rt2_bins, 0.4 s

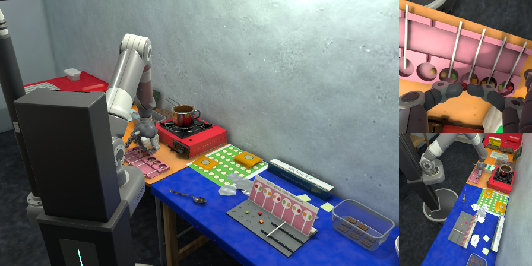R 606 61 46, 3 6 -100, 43 90 7, 7, tips 0 -17 157, 30 113 166, 0 13 160, -30 113 166. Base. Camera -798 -481 917, 87 17 -46, 18 -98 -1

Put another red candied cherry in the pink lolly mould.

0 129 128 116 128 128 128 249 128 128 128 128 128 128 128 128 128 128 128 128 128 128 128
